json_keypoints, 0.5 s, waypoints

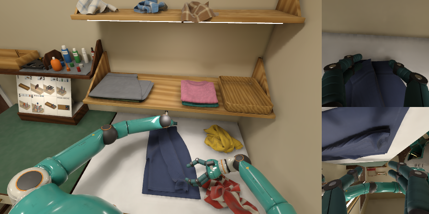R 468 -184 890, -26 83 -50, -96 -29 1, 59, tips 0 -39 146, 12 37 146, -12 38 147. L 790 65 844, 68 21 -70, 29 -96 0, 60, tips 0 39 145, 12 -38 147, -12 -38 147. Base. Camera 26 -250 1601, 72 34 -60, 42 -91 -1
{"right": {"points": [498.3, -283.4, 949.9, 505.5, -172.6, 889.6, 429.7, -195.5, 890.4], "thumb": [0.0, -38.7, 145.5], "index": [11.5, 37.5, 146.5], "middle": [-11.5, 37.8, 146.8]}, "left": {"points": [708.7, 40.0, 927.9, 802.1, 26.9, 843.6, 778.7, 103.2, 843.7], "thumb": [0.0, 39.1, 145.2], "index": [11.5, -37.9, 146.6], "middle": [-11.5, -37.9, 146.5]}, "base": [0.0, 0.0, 0.000]}

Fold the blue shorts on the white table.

{"right": {"points": [499.5, -278.5, 956.6, 512.0, -167.7, 893.4, 426.0, -194.4, 893.7], "thumb": [0.0, -46.7, 145.5], "index": [11.5, 45.5, 146.5], "middle": [-11.5, 45.8, 146.8]}, "left": {"points": [708.1, 38.1, 931.7, 802.2, 24.2, 848.2, 778.6, 101.4, 847.8], "thumb": [0.0, 39.2, 145.2], "index": [11.5, -38.6, 146.3], "middle": [-11.5, -38.3, 146.6]}, "base": [-0.1, -0.1, 0.000]}
